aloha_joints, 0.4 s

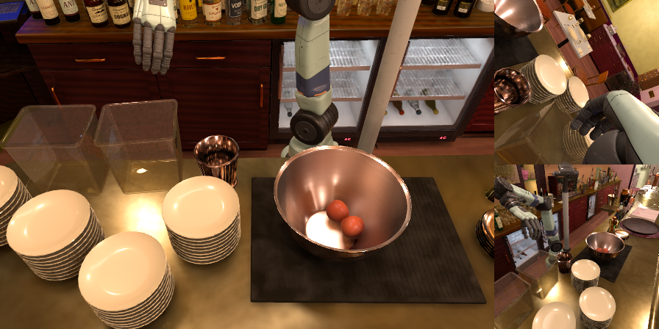R joints 36 9 55 60 36 93 -82, 415 200 263, 26 20 -94, -23 96 14, 43, tips 15 18 125, 21 75 125, 4 76 126, -12 76 122, -28 78 110. Camera 265 883 675, -2 -68 -73, -100 6 -2
[0.635, 0.156, 0.957, 1.039, 0.630, 1.623, -1.431, 0.44, 0.015, 0.018, 0.125, 0.021, 0.075, 0.125, 0.004, 0.076, 0.126, -0.012, 0.076, 0.122, -0.028, 0.078, 0.110]

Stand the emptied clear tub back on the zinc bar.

done
